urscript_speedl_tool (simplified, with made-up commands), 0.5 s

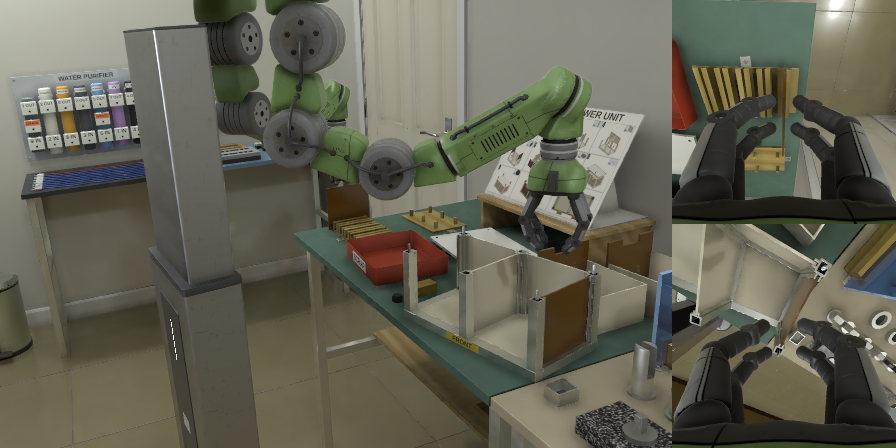R 359 385 1033, 0 100 0, 88 0 -48, 29, tips 18 -23 147, 18 23 147, -18 23 147, -18 -23 146. L -16 455 1879, 0 100 0, -38 0 92, 18, tips 19 17 147, 18 -17 146, -18 -17 146, -18 16 146. Base. Camera 621, -2 30 95, 100 6 0

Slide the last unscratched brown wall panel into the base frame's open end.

right: speedl(in_tool([0.000, 0.000, 0.000, 0.00, 0.00, 0.00]), a=5)
right: rq_move(195)
right: set_thumb([0.000, 0.000, 0.000])
right: set_index([0.000, 0.000, 0.000])
right: set_middle([0.000, 0.000, 0.000])
right: set_ring([0.000, 0.000, 0.000])
left: speedl(in_tool([-0.008, -0.001, 0.045, 0.00, 0.00, 0.00]), a=5)
left: rq_move(226)
left: set_thumb([0.000, -0.006, 0.000])
left: set_index([0.000, 0.004, 0.000])
left: set_middle([0.000, 0.005, 0.001])
left: set_ring([0.000, -0.004, 0.001])
set_base([0.000, 0.000, 0.000])
